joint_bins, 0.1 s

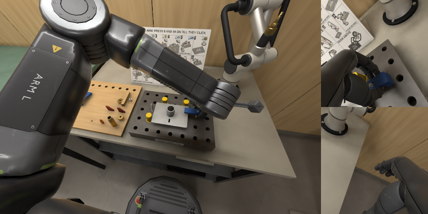R joints 65 114 -32 130 95 -70 37, 348 -422 241, 0 0 -100, 99 -17 0, 96, tips 15 -12 123, 21 106 124, 4 106 125, -13 107 122, -28 104 102. L joints 122 0 -111 106 71 -76 112, 449 -79 94, 0 3 -100, -100 -3 0, 19, tips 15 -31 124, 24 -64 125, 6 -65 125, -10 -43 56, -22 -41 51. Torso joints 182. Base. Head 12 44. Camera 152 14 495, 58 15 -80, 20 -98 -4

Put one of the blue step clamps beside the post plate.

128 128 128 128 128 128 128 255 128 128 128 128 128 128 128 128 128 128 128 128 128 128 128 126 127 127 128 126 128 129 11 128 128 128 128 128 128 128 128 128 128 128 128 128 128 128 128 128 128 128 128 128
